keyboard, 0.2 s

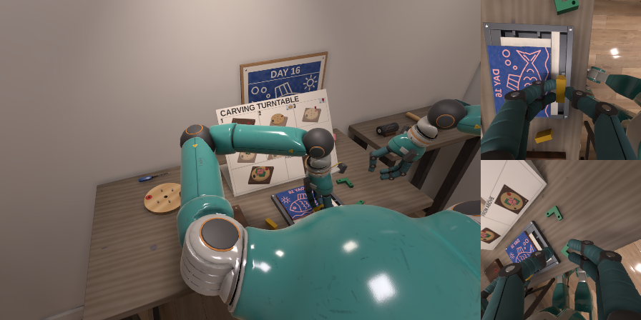R 397 522 629, -32 91 25, 90 38 -22, 22, tips 0 -20 145, 12 19 147, -12 19 147. L 208 579 542, 17 98 6, 33 0 -94, 9, tips 0 13 145, 12 -13 146, -12 -13 146. Base. Camera 1471, -2 59 80, 100 4 0

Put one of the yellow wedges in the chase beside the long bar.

L> d1 f1 w1 x9
